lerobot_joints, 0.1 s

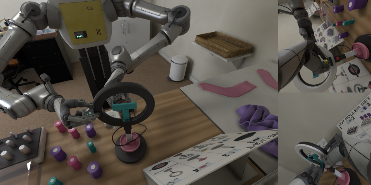R joints 44 50 -46 93 -122 6 -86, 703 -53 1064, 19 98 -9, 98 -19 0, 3, tips 17 41 132, 17 72 134, 7 49 68, -11 47 60. L joints 76 47 -98 116 -7 -59 33, 687 43 1021, 86 26 -44, -28 96 1, 9, tips 16 -32 134, 17 -66 135, 7 -47 78, -11 -44 70. Torso joints 749. Base. Camera 1039 -23 1405, -70 26 -66, 37 93 -3
{"right_j1.pos": 43.7, "right_j2.pos": 49.6, "right_j3.pos": -46.1, "right_j4.pos": 92.9, "right_j5.pos": -121.8, "right_j6.pos": 6.2, "right_j7.pos": -86.5, "right_grip.pos": 3, "right_thumb_x.pos": 17.2, "right_thumb_y.pos": 40.8, "right_thumb_z.pos": 131.9, "right_index_x.pos": 17.4, "right_index_y.pos": 72.1, "right_index_z.pos": 133.7, "right_middle_x.pos": 6.6, "right_middle_y.pos": 48.6, "right_middle_z.pos": 67.7, "right_ring_x.pos": -10.8, "right_ring_y.pos": 47.0, "right_ring_z.pos": 60.1, "left_j1.pos": 76.2, "left_j2.pos": 47.2, "left_j3.pos": -97.9, "left_j4.pos": 115.7, "left_j5.pos": -6.6, "left_j6.pos": -58.5, "left_j7.pos": 33.4, "left_grip.pos": 8, "left_thumb_x.pos": 15.5, "left_thumb_y.pos": -31.8, "left_thumb_z.pos": 133.7, "left_index_x.pos": 17.5, "left_index_y.pos": -66.4, "left_index_z.pos": 135.3, "left_middle_x.pos": 6.9, "left_middle_y.pos": -47.0, "left_middle_z.pos": 78.1, "left_ring_x.pos": -10.8, "left_ring_y.pos": -43.8, "left_ring_z.pos": 70.0, "t1.pos": 749.3, "forward.pos": 0.0, "left.pos": 0.0, "turn_left.pos": 0.0}

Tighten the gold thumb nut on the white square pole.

{"right_j1.pos": 44.0, "right_j2.pos": 49.8, "right_j3.pos": -46.5, "right_j4.pos": 92.9, "right_j5.pos": -121.6, "right_j6.pos": 6.0, "right_j7.pos": -86.4, "right_grip.pos": 0, "right_thumb_x.pos": 16.2, "right_thumb_y.pos": 80.9, "right_thumb_z.pos": 107.9, "right_index_x.pos": 27.0, "right_index_y.pos": 17.2, "right_index_z.pos": 98.7, "right_middle_x.pos": 6.6, "right_middle_y.pos": 47.9, "right_middle_z.pos": 68.4, "right_ring_x.pos": -10.8, "right_ring_y.pos": 47.1, "right_ring_z.pos": 60.1, "left_j1.pos": 76.2, "left_j2.pos": 47.2, "left_j3.pos": -98.0, "left_j4.pos": 115.7, "left_j5.pos": -6.6, "left_j6.pos": -58.5, "left_j7.pos": 33.4, "left_grip.pos": 0, "left_thumb_x.pos": 23.3, "left_thumb_y.pos": -82.7, "left_thumb_z.pos": 104.0, "left_index_x.pos": 27.9, "left_index_y.pos": -18.9, "left_index_z.pos": 102.5, "left_middle_x.pos": 6.9, "left_middle_y.pos": -47.0, "left_middle_z.pos": 75.1, "left_ring_x.pos": -10.8, "left_ring_y.pos": -43.8, "left_ring_z.pos": 67.0, "t1.pos": 749.4, "forward.pos": -0.1, "left.pos": 0.0, "turn_left.pos": 0.0}
